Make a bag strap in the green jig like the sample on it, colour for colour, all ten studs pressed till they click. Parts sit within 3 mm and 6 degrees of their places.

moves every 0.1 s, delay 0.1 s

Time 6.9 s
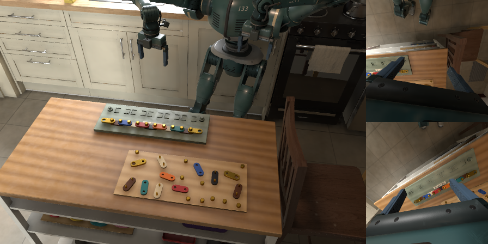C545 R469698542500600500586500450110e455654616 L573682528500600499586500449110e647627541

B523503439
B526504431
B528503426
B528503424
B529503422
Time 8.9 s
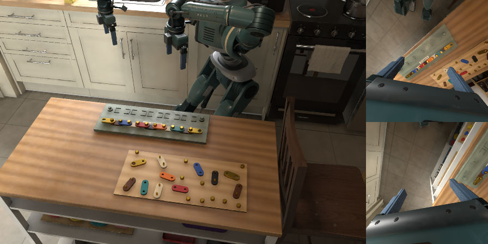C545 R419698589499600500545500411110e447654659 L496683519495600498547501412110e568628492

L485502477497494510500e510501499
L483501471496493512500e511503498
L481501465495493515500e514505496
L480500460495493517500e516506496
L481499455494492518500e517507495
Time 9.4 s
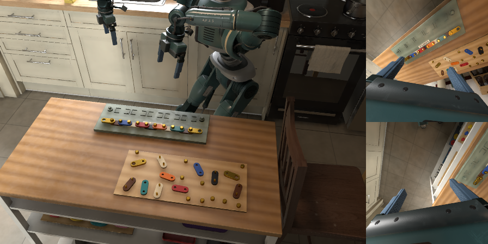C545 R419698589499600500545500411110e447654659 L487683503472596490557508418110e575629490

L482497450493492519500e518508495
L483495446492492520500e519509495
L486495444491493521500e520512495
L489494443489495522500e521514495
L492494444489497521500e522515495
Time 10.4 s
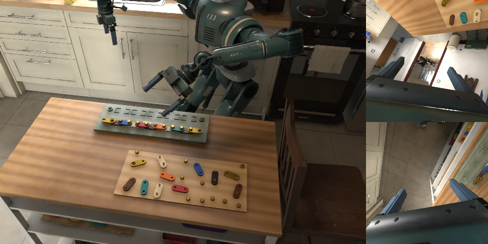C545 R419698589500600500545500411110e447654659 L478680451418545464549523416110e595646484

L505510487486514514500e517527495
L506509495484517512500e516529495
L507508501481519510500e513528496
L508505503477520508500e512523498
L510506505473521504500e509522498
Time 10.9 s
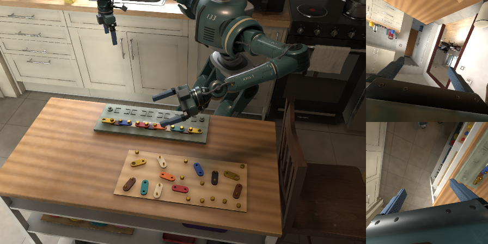C545 R419698589500600500545500411110e447654659 L481685449403517483517501401110e603659482

L511505503469520502500e509521499
L513507501466518500500e506519499
L515510498465518498500e504517499
L517515496464517495500e503515499
L518522494465517492500e502514499
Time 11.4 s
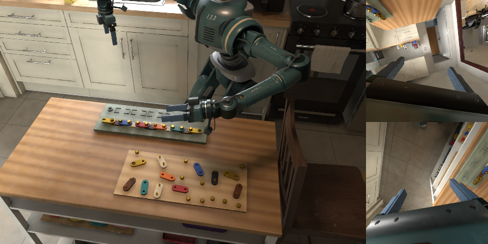C545 R419698589500600500545500411110e447654659 L488689448402516508485444419110e606669482

L519528493467517490500e498513497
L522534491468517488500e498513497
L524538489470516485500e498512497
L526539486473516483500e496511497
L529540484476516482500e494509495
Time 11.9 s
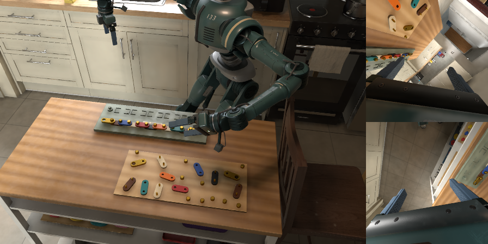C545 R419698589499600500545500411110e447654659 L500707443413546519451418470110e605675480

L532541482478515480500e494508496
L534538481480514479500
L536533479482513479500
L537529479485512479500
L537525479487511479500
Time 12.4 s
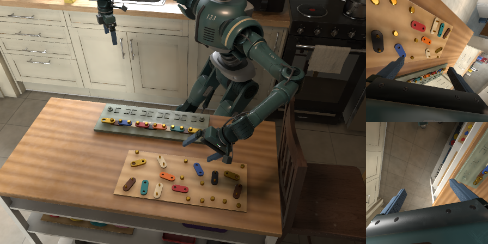C545 R419698589499600500545500411110e447654659 L518726432441579515422439513110e601679479

L537520479489509479500e493503497
L537515480490508480500e493502497
Re501499500 L535511481492507481500e493499497
L533508483493506482500e494500497
L534504483494505482500e495499498
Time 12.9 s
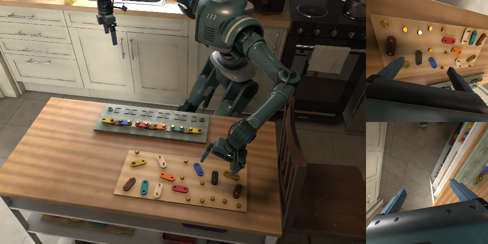C545 R419698589499600500545500411110e447654659 L536734422473596506410473533110e597680477

L530502486495504485500e495500498
L524500489497503487500e495499498
L520498491497502489500
L516498493498502491500
L513499495499501494500
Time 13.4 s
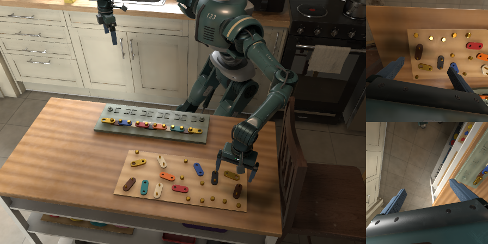C545 R419698589499600500545500411110e447653659 L548734417494600501408494539110e595679477

L508499496499501496500
L505499498
hold
hold
hold
L501506500500500500460
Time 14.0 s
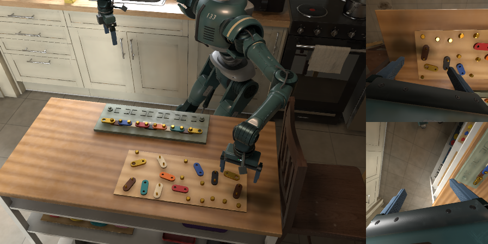C545 R419698589499600500545500411110e447653659 L551733415500600500408500540110e595680476

L502513500500500500460
L503518499500499500460
L503520499500499500460
L503521499500499500460
L502521500500500500460
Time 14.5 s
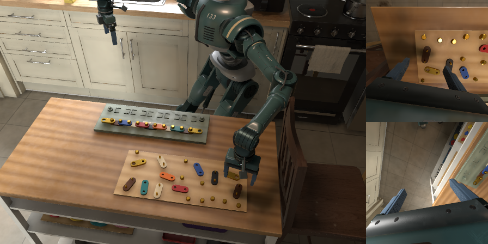C545 R419698589499600500545500411110e447653659 L552740415500600500408500539081e595680476

L503518500499500500463
L502514500
L501507499
L500503500
hold
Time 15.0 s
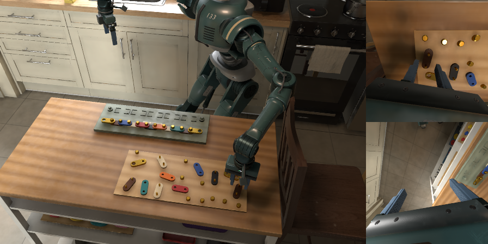C545 R419698589499600500545500411110e447653659 L553749415500600499408500539036e595682476

hold
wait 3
L500504500
L500508500
L500513500
L500516500501499501500
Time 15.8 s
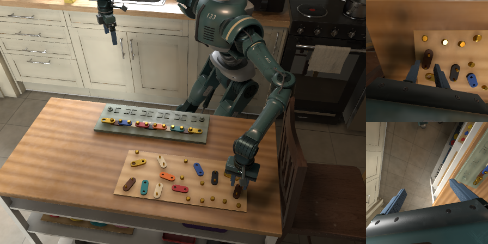C545 R419698589499600500545500411110e447653659 L553751415499600499408500539035e594682476

L500517500
L501515500500500500500
L500511500
L500508501
hold
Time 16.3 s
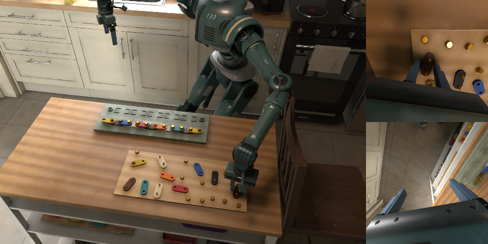C545 R419698589499600500545500411110e447653659 L553758415499600500408499538035e593684476

hold
hold
L500500500500500500465
hold
hold
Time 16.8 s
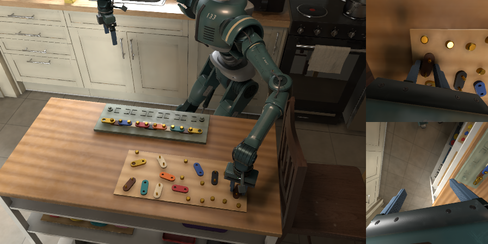C545 R419698589499600500545500411110e447653659 L553759415499600500408499538026e593684476

hold
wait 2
L500494500
L499486501500501500500
L496475508500505500500
L491469517501509500500
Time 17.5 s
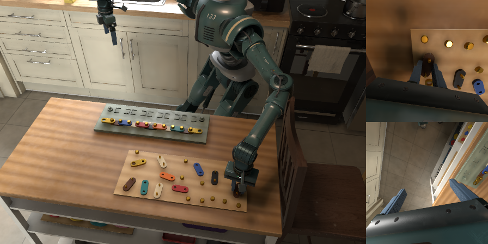C545 R419698589499600500545500411110e447653659 L553755415499600500408499539025e595682476

L485473531501513500500
L480484542501516501500
L478493549501518501500
L477498550502518500500
L477500551502518500500
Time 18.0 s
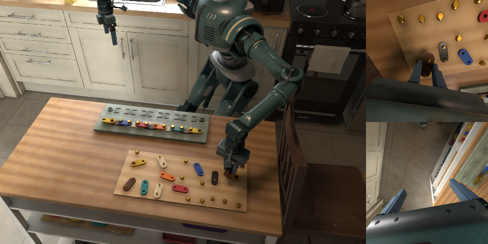C545 R419698589500600500545500411110e447653659 L545745432499600500420499560025e603678479

L477501550502518500500
L477501550501518500500
L477501551501518500500
L477500551502518500500
L477500550502518500500
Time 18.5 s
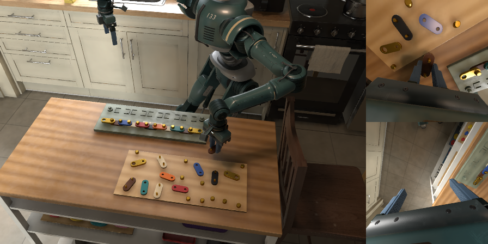C545 R419698589500600500545500411110e447653659 L532746462500600502447498585025e603677480

L476500549501518500500
L477500549501517500500
L477500550502517500500
L478500550501518500500e472510491
L477500550501518500500
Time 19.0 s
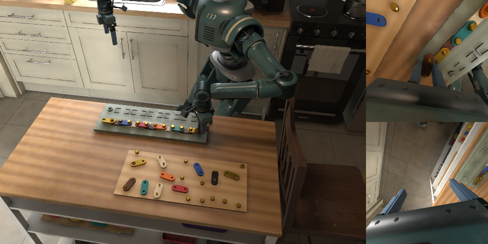C545 R419698589499600500545500411110e447653659 L520745489501600504477497597025e592683476

L477500549501518499500
L480501546501518499500
L483502538501517500500
L489505524501515500500
L495509510501512500500
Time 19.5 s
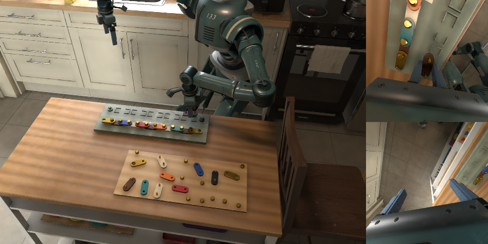C545 R419698589499600500545500411110e447653659 L511746510503600503506497600025e576689474

L499507503501507500500
hold
hold
hold
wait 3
L502504499
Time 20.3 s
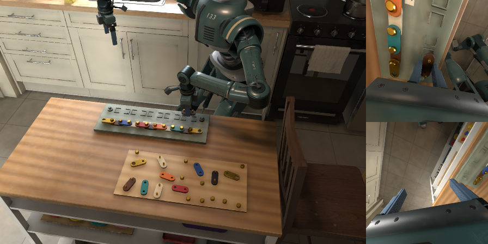C545 R419698589499600500545500411110e447653659 L510748513504600504517496598025e573691474

L503509499
L503512499499499501500
L501512500
L500507500
hold
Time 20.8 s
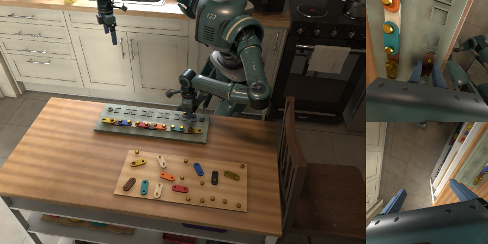C545 R419698589499600500545500411110e447653659 L510753513503600503517497599025e574692474

hold
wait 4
L500503500
L500505500
L500505500
L500504500
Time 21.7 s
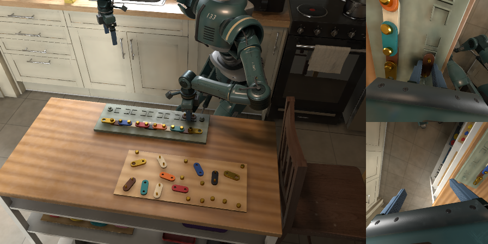C545 R419698589499600500545500411110e447653659 L510755513503600503516497599025e574693474

L499503500
L498502499
L499503499498500502500
L500503500496499504500
L500502500497499504500
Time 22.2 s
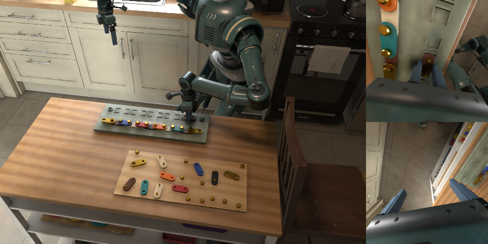C545 R419698589499600500545500411110e447653659 L510756513501600501517499599025e574693474

hold
hold
L500500500500500500510
L500500500500500500509
hold
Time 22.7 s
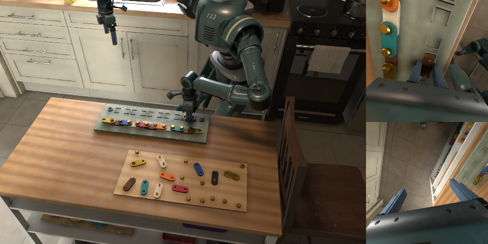C545 R419698589499600500545500411110e447653659 L510756513498600500516501599032e575693474

hold
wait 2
L500494500
L499486498500501500500
L495477490500505500500
L490473480500510500500
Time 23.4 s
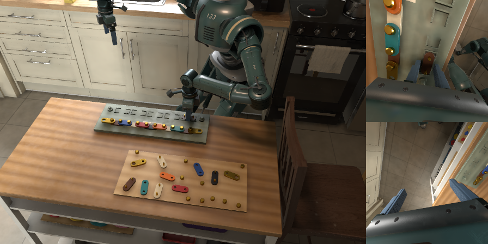C545 R419698589499600500545500411110e447653659 L509751511498600500519501598034e575691474

L484480468500514499500
L480490460500517499500
L478497455500518500500
L478500454500518500500
L479500454500518500500
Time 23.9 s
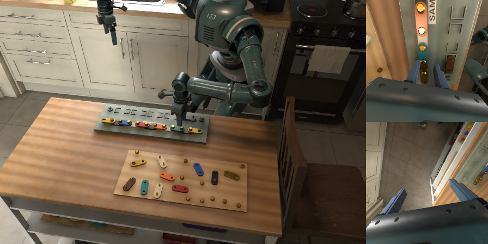C545 R419698589499600500545500411110e447653659 L499745491499600500546500589034e573689473

L478500454500519500500
L478501455500519501500
L478501455499519501500e480499501
L478501454499519500500e476499502
L479502455499518500500e474500503
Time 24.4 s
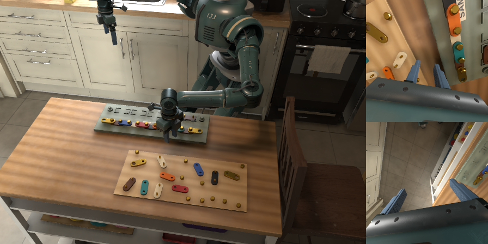C545 R419698589499600500545500411110e447653659 L487745467499600500573501568034e563689474

L480507459499518500500e472501504
L483511465499518500500
L489513478499516500500
L495512490499513501500
L499508497500508501500
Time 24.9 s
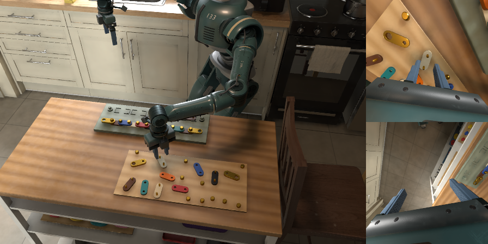C545 R419698589499600500545500411110e447654659 L480750452499600500590501544034e552691476

L500503499500503500500
hold
hold
hold
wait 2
L500506499
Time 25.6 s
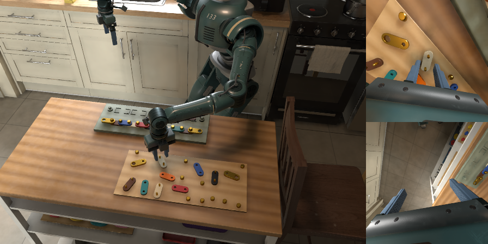C545 R419698589499600500545500411110e447654659 L480751452499600500591501542034e551691476

L501513498
L501516499
L500514500
L500511500
L500508500
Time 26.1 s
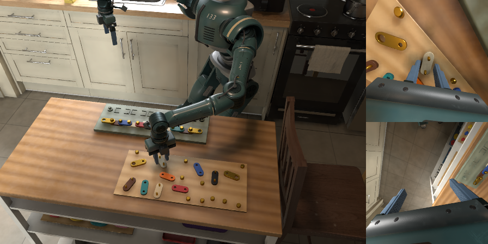C545 R419698589499600500545500411110e447654659 L480756451499600500591501542034e551693477

hold
hold
L500500500500500500466
hold
hold
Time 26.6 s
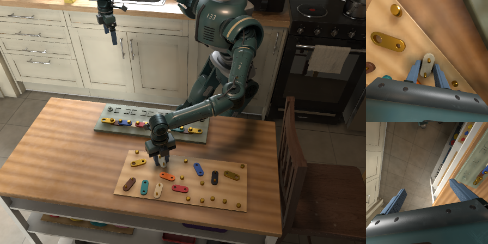C545 R419698589499600500545500411110e447654659 L480758451499600500591501542034e551694477

hold
hold
hold
L500493500
L500486501500499500500
L501475509500495500500
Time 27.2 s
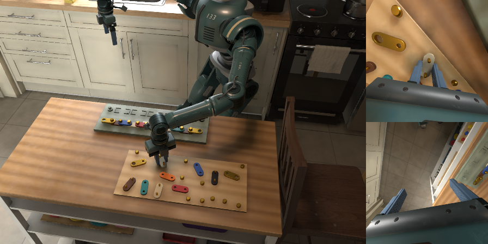C545 R419698589500600500545500411110e447654659 L480756451499600500591501542025e551693477

L502469520500490500500
L505474533500486499500
L507485544500483499500
L508494549500482499500
L508498550500482499500
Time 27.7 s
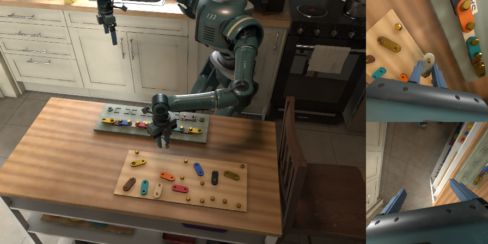C545 R419698589500600500545500411110e447654659 L483745469499600499577501564025e558690475

L507500551501482498500
L507500551501482498500
L507500551501482499500
L508500551501482499500
L508501551501482499500
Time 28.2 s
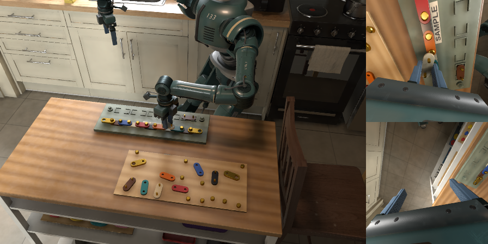C545 R419698589500600500545500411110e447654659 L487745496502600500553499585025e559692475

L507503549501481499500
L506511543501481499500
L505517534501482499500
L503518521501485500500
L501515508501488500500
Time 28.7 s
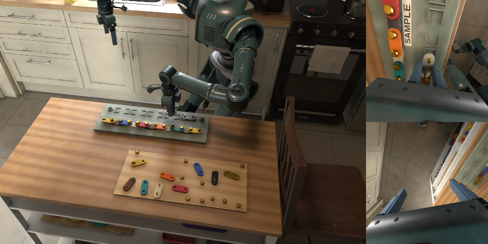C545 R419698589500600500545500411110e447654659 L490751516502600503524497597025e554697477

L501509501500493500500
L500503500500497500500
hold
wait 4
L500502499
L500505499
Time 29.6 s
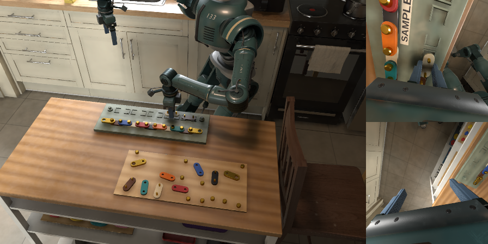C545 R419698589499600500545500411110e447654659 L491753516502600503517496598025e555698477

L500505499500501499500
L500504500
L499503499500500500500
L498502498
L499502499498500503500
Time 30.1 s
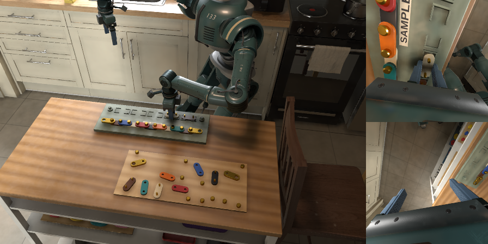C545 R419698589499600500545500411110e447654659 L490755516503600503518496598025e554699477

L500503500496500504500
L500503500497500503500
L500501500499500501500
hold
hold
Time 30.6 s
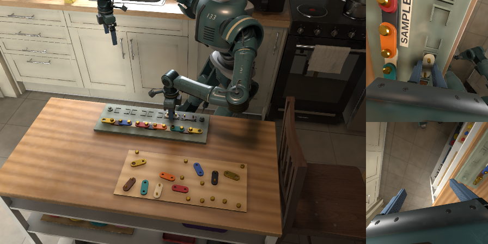C545 R419698589499600500545500411110e447654659 L490756516499600500518500598025e555699477

L500501500500500500510
L500501500500500500509
hold
L500500500
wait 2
L500494500
L501486498500499500500e500491498
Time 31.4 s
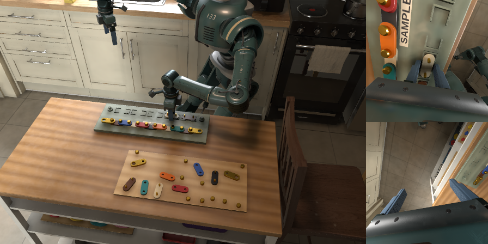C545 R419698589499600500545500411110e447654659 L490756516499600500518500598034e555699477

L504477491500495500500
L509473482500490500500
L514480473500485500500
L517489466500482500500
L519496462500481500500
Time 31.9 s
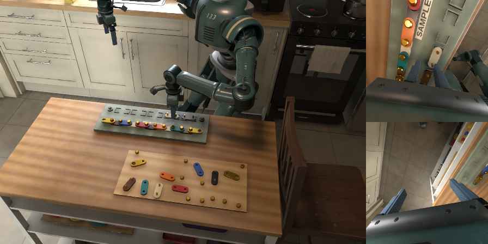C545 R419698589500600500545500411110e447653659 L495746507499600500501500600034e565692474

L519499461500481500500
L520500462500480499500
L520501462500481499500
L519500462500481500500
L519500462499481500500
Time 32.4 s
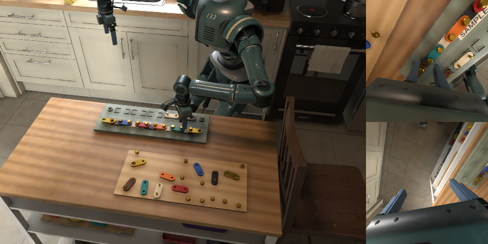C545 R419698589500600500545500411110e447653659 L505745487499600500466500594034e581687474

L520500462499481500500
L520500462500481500500
L520500461500480500500
L519500462500481500500
L519500462500481500500
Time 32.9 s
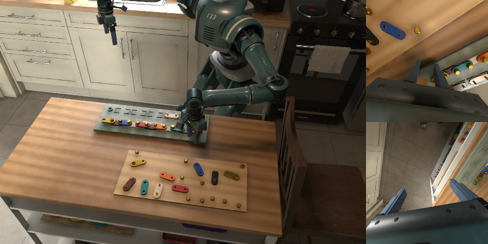C545 R419698589500600500545500411110e447653659 L514745469499600500438499578034e589684475

L520500462500481500500
L520500462499481500500
L519500462499481500500
L518500463500481500500
L519501462500481500500
